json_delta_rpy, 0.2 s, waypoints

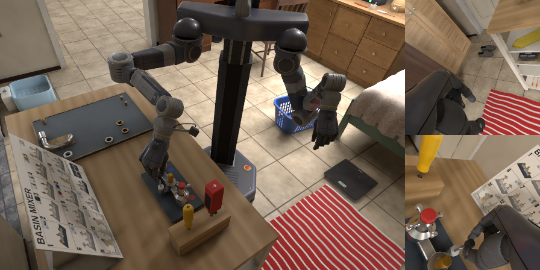R 613 -200 956, 3 1 -100, 96 -28 2, 3, tips 15 35 124, 16 60 125, 7 45 62, -10 43 56, -22 42 51. L 346 350 956, 0 0 -100, -100 0 0, 18, tips 15 -24 125, 15 -69 125, 6 -44 74, -10 -40 66, -22 -39 59. Base. Camera 1145 0 1693, -71 -8 -70, -16 99 4

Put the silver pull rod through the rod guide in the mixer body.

{"right": {"position": {"x": 0.1, "y": 0.2, "z": -7.7}, "grip": 0.00, "thumb": {"thumb_x": 1.1, "thumb_y": 13.3, "thumb_z": -4.2}, "index": {"index_x": 1.9, "index_y": -12.7, "index_z": -4.0}, "middle": {"middle_x": 0.0, "middle_y": 0.0, "middle_z": -0.1}, "ring": {"ring_x": -0.3, "ring_y": -0.6, "ring_z": 0.2}, "little": {"little_x": 0.4, "little_y": -0.1, "little_z": 0.6}}, "left": {"position": {"x": 0.1, "y": 0.1, "z": -0.1}, "thumb": {"thumb_x": -0.2, "thumb_y": -0.1, "thumb_z": 0.1}, "index": {"index_x": -0.1, "index_y": 0.7, "index_z": -0.4}, "middle": {"middle_x": -0.1, "middle_y": 0.6, "middle_z": -0.4}, "ring": {"ring_x": 0.0, "ring_y": 0.0, "ring_z": -0.1}, "little": {"little_x": 0.2, "little_y": 0.0, "little_z": 0.0}}, "base": {"forward": 0.1, "left": 0.2, "turn_left": 0.0}}
